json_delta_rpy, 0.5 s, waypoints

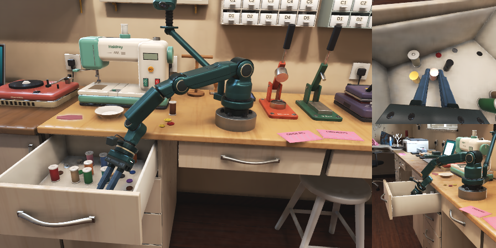R 498 -80 39, 69 19 -69, 27 -96 0, 20. Camera 733 558 532, -61 -70 -37, -76 65 3

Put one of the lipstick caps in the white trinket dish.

{"arm": {"position": {"x": -18.1, "y": -47.0, "z": 100.1}, "rotation": {"roll": 0.1, "pitch": 0.9, "yaw": -7.1}, "grip": 0.22}}
